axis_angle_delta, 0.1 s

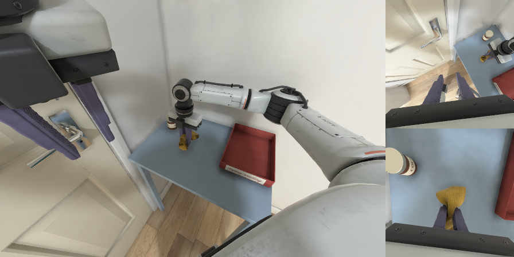R 527 -179 51, 0 0 -100, -81 -59 0, 16. L 341 54 350, 29 10 -95, 34 -94 0, 40. Base. Head -25 42. Camera 146 -35 501, 67 -31 -67, -42 -91 0

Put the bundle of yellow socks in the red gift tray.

right position: -0.9 -1.1 3.8; rotation: -0.22 0.95 0.22 0.3; gripper: 0.8
left position: 0.0 0.0 0.0
base: 0.0 0.0 0.0
